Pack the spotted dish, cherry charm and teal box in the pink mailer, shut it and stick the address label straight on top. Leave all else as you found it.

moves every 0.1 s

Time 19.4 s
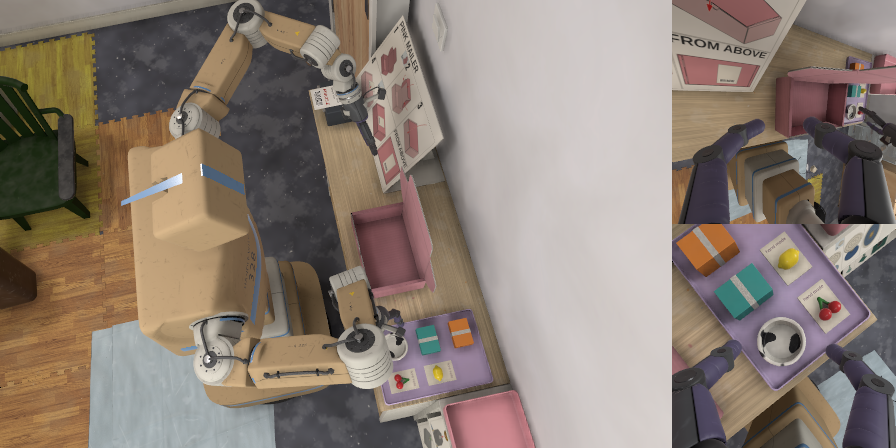C567 R516855317537591480453500412088t500447646i500552647e490755291 L505818440533583455525446420039t500528646i500472647e423760492

hold
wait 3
R495501501
hold
hold
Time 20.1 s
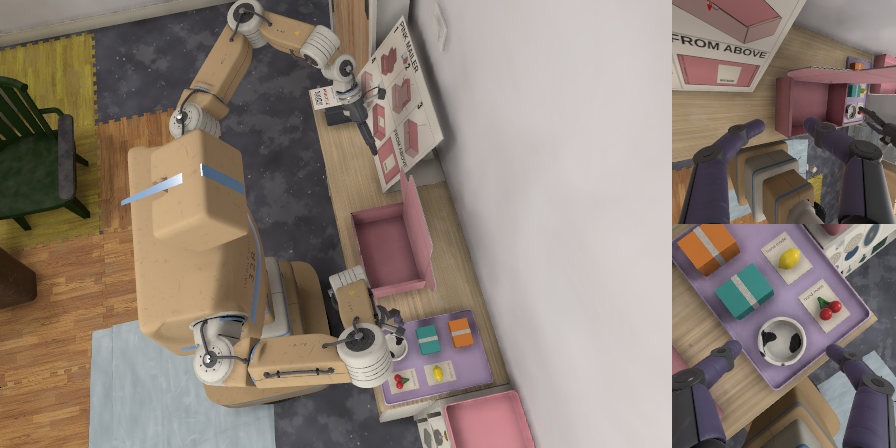C567 R516855317537591480453500412088t500447646i500552647e490755291 L505818440533583455525446420039t500528646i500472647e423760492

hold
R497507499
R498515499
R499523498
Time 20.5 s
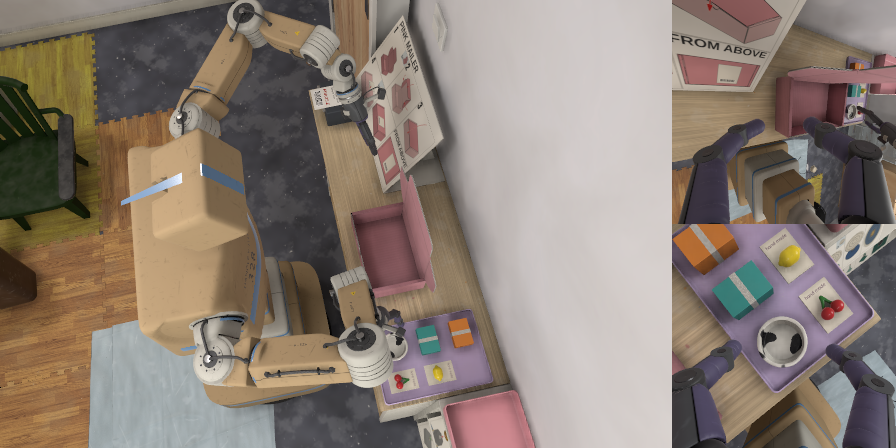C567 R516857317537591480453500412088t500447646i500552647e491758292 L505818440533583455525446420039t500528646i500472647e423760492

R499527497
R499525497
R498521497
R497515498
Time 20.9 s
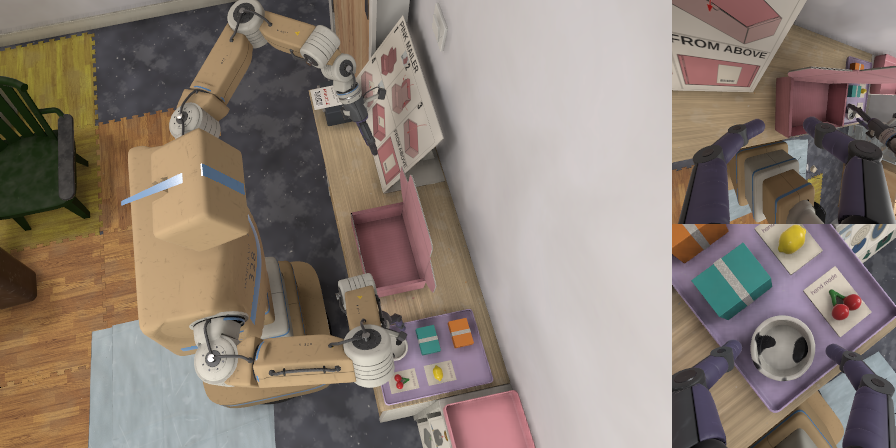C567 R517867316537591479453499412088t500447646i500552647e492766292 L505818440533583455525446420039t500528646i500472647e423760492

R497510499
hold
R496502499 L494501495
hold
hold
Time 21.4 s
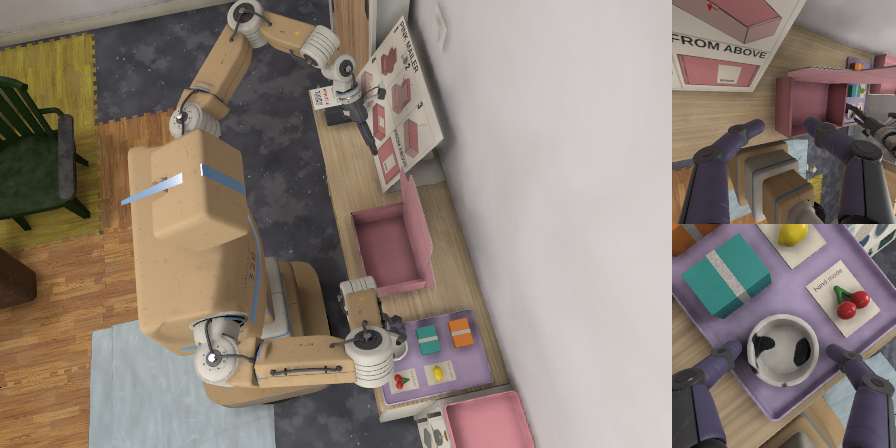C567 R518870316537591480453500412088t500447646i500552647e493768292 L505818440533583455525446420039t500528646i500472647e423760492

Rt500508500i500495500
hold
Rt500506500
Rt500501500i500495500
Ri500495500
Ri500495500
